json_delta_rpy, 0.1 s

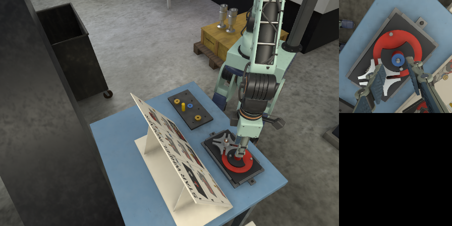R 515 161 987, 0 0 -100, 88 47 0, 40. Base. Camera 961 246 1655, -49 -43 -76, -59 80 -7

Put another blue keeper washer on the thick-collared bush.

{"arm": {"position": {"x": -8.4, "y": -18.5, "z": 7.2}, "rotation": {"roll": 0.0, "pitch": 0.1, "yaw": -5.7}}}
